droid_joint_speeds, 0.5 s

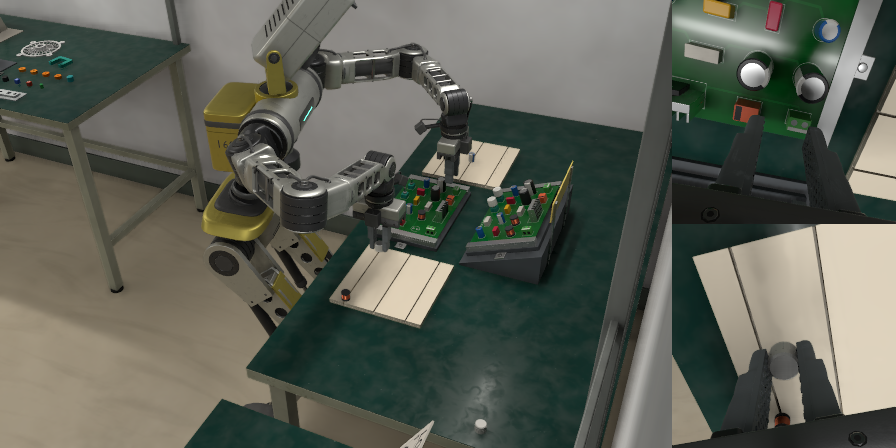R joints 107 52 -113 132 -88 77 -1, 322 -180 868, 0 -1 -100, 98 -20 0, 20. L joints 83 38 -84 101 85 -93 51, 445 143 869, 0 0 -100, 20 98 0, 31. Torso joints 341. Base. Camera 628 -1536 1936, -23 78 -59, 97 25 -5

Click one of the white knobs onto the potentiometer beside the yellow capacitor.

[-0.15, -1.01, 0.22, -0.52, 0.12, -0.05, 0.49, 1.00, -0.04, 0.40, 0.05, -0.07, 0.01, 0.03, -0.47, 0.72, 0.004, 0.000, 0.000, 0.000]
